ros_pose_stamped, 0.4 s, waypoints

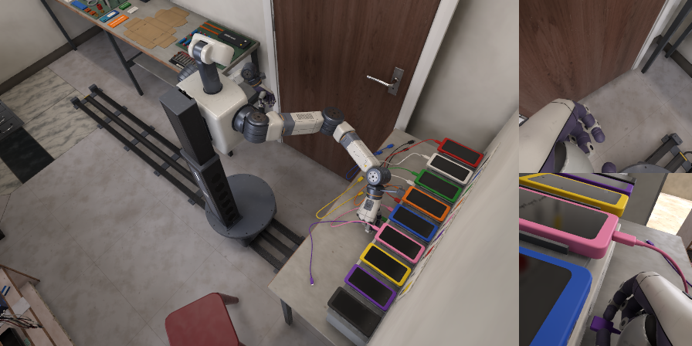R 174 -770 825, 0 -41 -91, -100 -5 3, 4, tips 18 33 106, 18 60 109, 6 45 64, -10 43 57, -21 41 52. L 365 64 789, -51 -44 -74, -86 21 46, 14, tips 17 -26 106, 17 -67 108, 7 -43 74, -10 -40 66, -21 -39 60. Base. Camera -436 -925 2104, 31 45 -84, 72 -68 -10
right_pose: {position: {x: 0.1744, y: -0.7703, z: 0.8251}, orientation: {x: 0.710, y: -0.672, z: 0.143, w: 0.155}}
right_gripper: {position: 0.0037}
right_thumb: {thumb_x: 0.0180, thumb_y: 0.0333, thumb_z: 0.1065}
right_index: {index_x: 0.0182, index_y: 0.0596, index_z: 0.1088}
right_middle: {middle_x: 0.0063, middle_y: 0.0446, middle_z: 0.0638}
right_ring: {ring_x: -0.0101, ring_y: 0.0426, ring_z: 0.0570}
right_little: {little_x: -0.0214, little_y: 0.0410, little_z: 0.0517}
left_pose: {position: {x: 0.3650, y: 0.0639, z: 0.7889}, orientation: {x: 0.629, y: -0.689, z: -0.008, w: 0.360}}
left_gripper: {position: 0.0141}
left_thumb: {thumb_x: 0.0171, thumb_y: -0.0262, thumb_z: 0.1062}
left_index: {index_x: 0.0172, index_y: -0.0673, index_z: 0.1078}
left_middle: {middle_x: 0.0065, middle_y: -0.0432, middle_z: 0.0744}
left_ring: {ring_x: -0.0097, ring_y: -0.0399, ring_z: 0.0659}
left_little: {little_x: -0.0213, little_y: -0.0388, little_z: 0.0597}
base: {forward: 0.0000, left: 0.0000, turn_left: 0.000}

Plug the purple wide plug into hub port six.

right_pose: {position: {x: 0.1756, y: -0.7763, z: 0.8245}, orientation: {x: 0.711, y: -0.671, z: 0.143, w: 0.155}}
right_gripper: {position: 0.0005}
right_thumb: {thumb_x: 0.0231, thumb_y: 0.0639, thumb_z: 0.0835}
right_index: {index_x: 0.0255, index_y: 0.0310, index_z: 0.0848}
right_middle: {middle_x: 0.0063, middle_y: 0.0449, middle_z: 0.0632}
right_ring: {ring_x: -0.0107, ring_y: 0.0428, ring_z: 0.0567}
right_little: {little_x: -0.0215, little_y: 0.0416, little_z: 0.0511}
left_pose: {position: {x: 0.3651, y: 0.0631, z: 0.7892}, orientation: {x: 0.629, y: -0.689, z: -0.009, w: 0.359}}
left_gripper: {position: 0.0154}
left_thumb: {thumb_x: 0.0171, thumb_y: -0.0256, thumb_z: 0.1068}
left_index: {index_x: 0.0171, index_y: -0.0672, index_z: 0.1079}
left_middle: {middle_x: 0.0066, middle_y: -0.0433, middle_z: 0.0746}
left_little: {little_x: -0.0208, little_y: -0.0388, little_z: 0.0591}
base: {forward: 0.0000, left: 0.0004, turn_left: 0.001}
